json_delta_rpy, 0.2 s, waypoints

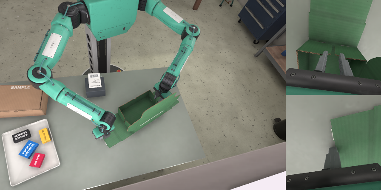R 674 -373 14, 0 -19 -98, -5 98 -19, 0. L 651 43 81, 2 -7 -100, 100 6 1, 29. Base. Camera 976 -490 1058, -35 40 -85, 54 82 17

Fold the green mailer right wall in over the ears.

{"right": {"position": {"x": 1.1, "y": 3.4, "z": 6.6}, "rotation": {"roll": 0.5, "pitch": 0.2, "yaw": 0.2}}, "left": {"position": {"x": 0.9, "y": 1.8, "z": -15.9}, "rotation": {"roll": 0.3, "pitch": 0.4, "yaw": 0.0}, "grip": 0.28}, "base": {"forward": 0.0, "left": 0.1, "turn_left": 0.0}}
